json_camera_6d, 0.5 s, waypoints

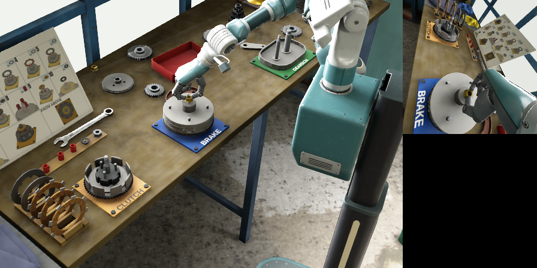R -41 -110 1746, -3 74 67, -97 14 -20, 6, tips 18 32 106, 18 61 108, 6 44 63, -10 42 56, -22 41 51. Base. Camera 2044, 3 -74 -67
{"arm": {"position": [-0.041, -0.110, 1.746], "rotation": [0.241, 0.652, -0.718, -0.970, 0.139, -0.199], "gripper": 0.006, "thumb": [0.018, 0.032, 0.106], "index": [0.018, 0.061, 0.108], "middle": [0.006, 0.044, 0.063], "ring": [-0.010, 0.042, 0.056], "little": [-0.022, 0.041, 0.051]}, "base": [0.000, 0.000, 0.000]}

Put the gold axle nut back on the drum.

{"arm": {"position": [-0.039, -0.106, 1.748], "rotation": [-0.213, 0.646, -0.733, -0.977, -0.164, 0.140], "gripper": 0.000, "thumb": [0.019, 0.042, 0.101], "index": [0.020, 0.050, 0.101], "middle": [0.006, 0.044, 0.063], "ring": [-0.010, 0.043, 0.056], "little": [-0.021, 0.041, 0.051]}, "base": [0.000, 0.000, 0.000]}
